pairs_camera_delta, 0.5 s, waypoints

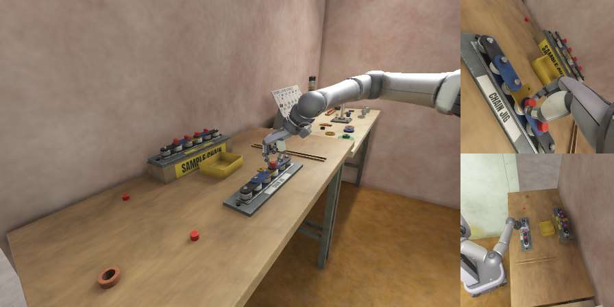R 133 27 649, 6 92 38, -91 -10 40, 6, tips 13 25 104, 13 51 105, 5 37 53, -9 36 47. Base. Camera 340, -6 -93 -38

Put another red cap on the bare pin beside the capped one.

position x=+0 y=+0 z=+0 grip=+6 thumb thumb_x=+0 thumb_y=-5 thumb_z=+0 index index_x=+0 index_y=+4 index_z=+0 middle middle_x=+0 middle_y=+0 middle_z=+0 ring ring_x=+0 ring_y=+0 ring_z=+0 | base forward=+0 left=+0 turn_left=+0.0
